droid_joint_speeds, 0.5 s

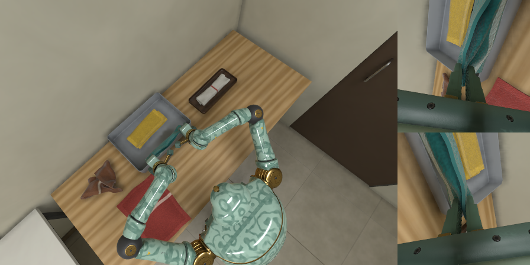R joints 141 32 -92 109 -137 100 -41, 643 -102 194, 69 3 -72, 72 -3 69, 9. L joints 147 31 -99 110 -132 96 -36, 638 105 196, 69 0 -72, -72 -4 -69, 8. Torso joints 89. Base. Camera 308 70 1180, 25 -22 -94, -71 -70 -2

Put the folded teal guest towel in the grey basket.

[0.00, 0.00, 0.00, 0.00, 0.00, 0.00, 0.00, 0.96, 0.00, 0.00, 0.00, 0.00, 0.00, 0.00, 0.00, 0.95, 0.000, 0.052, 0.000, 0.000]
